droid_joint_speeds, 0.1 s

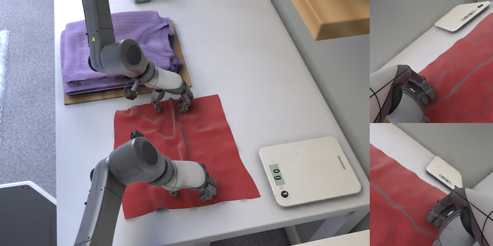R joints 48 44 -76 109 16 -73 88, 660 -130 17, 3 1 -100, 100 -2 3, 45, tips 14 20 134, 25 81 136, 6 82 136, -11 82 132. L joints 79 46 -116 109 20 -57 118, 660 126 17, 1 0 -100, -100 2 -1, 44, tips 14 -21 135, 25 -81 136, 6 -81 135, -11 -81 131. Torso joints 693. Base. Camera 559 -537 868, 12 58 -81, 98 -19 2

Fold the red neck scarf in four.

[0.01, 0.00, -0.02, 0.00, 0.01, 0.00, -0.03, 0.57, 0.000, 0.000, 0.000, 0.000, 0.000, 0.000, 0.000, 0.000, 0.000, 0.000, 0.000, 0.000, 0.01, 0.03, 0.01, 0.09, -0.01, -0.06, 0.01, 0.53, 0.002, 0.014, 0.000, 0.000, -0.018, 0.000, 0.000, -0.019, 0.000, 0.000, -0.014, 0.000, 0.000, 0.000, 0.000, 0.00]
